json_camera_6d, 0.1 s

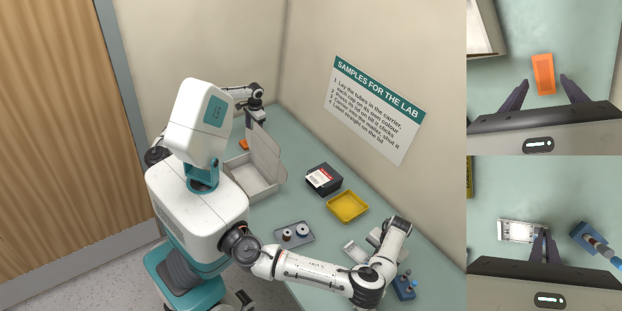R 525 408 1242, 0 70 71, 62 56 -55, 8. L 101 -111 1693, 0 70 71, -51 -61 61, 84. Base. Camera 1196, 0 -70 -71
{"right": {"position": [0.525, 0.408, 1.242], "rotation": [0.786, -0.442, 0.432, 0.618, 0.561, -0.551], "gripper": 0.008}, "left": {"position": [0.101, -0.111, 1.693], "rotation": [-0.863, 0.362, -0.353, -0.505, -0.613, 0.607], "gripper": 0.084}, "base": [0.000, 0.000, 0.000]}

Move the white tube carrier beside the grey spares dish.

{"right": {"position": [0.512, 0.385, 1.233], "rotation": [0.752, -0.448, 0.483, 0.658, 0.539, -0.525], "gripper": 0.000}, "left": {"position": [0.101, -0.111, 1.693], "rotation": [-0.863, 0.362, -0.352, -0.505, -0.613, 0.607], "gripper": 0.084}, "base": [0.000, 0.000, 0.000]}
